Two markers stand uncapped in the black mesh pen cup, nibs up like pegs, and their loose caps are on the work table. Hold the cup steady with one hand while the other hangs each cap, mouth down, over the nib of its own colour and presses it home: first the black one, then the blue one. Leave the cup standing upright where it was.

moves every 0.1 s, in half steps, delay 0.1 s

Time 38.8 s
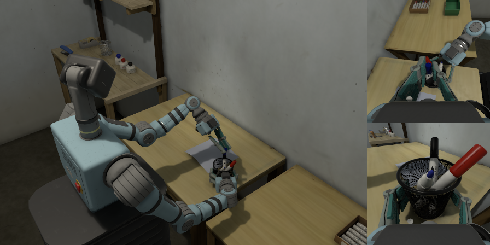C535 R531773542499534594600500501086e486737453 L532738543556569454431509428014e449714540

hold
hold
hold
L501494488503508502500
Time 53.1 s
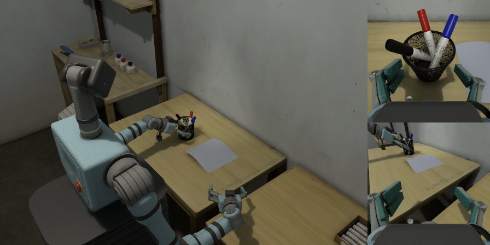C535 R532766511499534594600500501114e482744424 L482768619565558549560501420112e399738551

L427450444
L436448452
L451456462
L471470476
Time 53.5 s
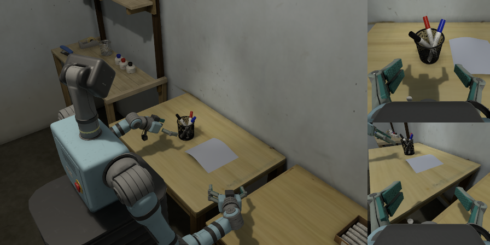C535 R531766511499534594600500501114e482744424 L468757608565557549560500420112e380737550

L488488489
hold
hold
hold
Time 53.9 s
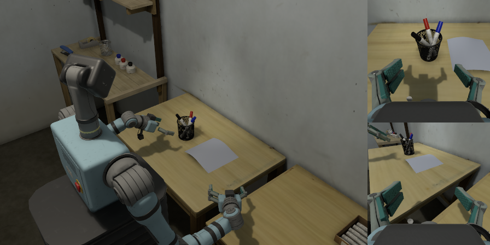C535 R531766511500534594600500500114e482744424 L466756607566558549559500420112e377736551

hold
hold
hold
hold
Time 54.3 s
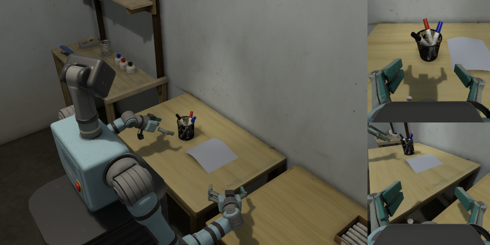C535 R531766511500534594600500500114e481744424 L466756607566557549559500420112e377736551

hold
hold
hold
hold
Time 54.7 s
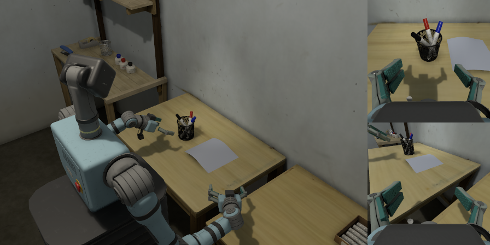C535 R531766511500534594600500500114e481744424 L466756607566558549559500420112e377736551

done
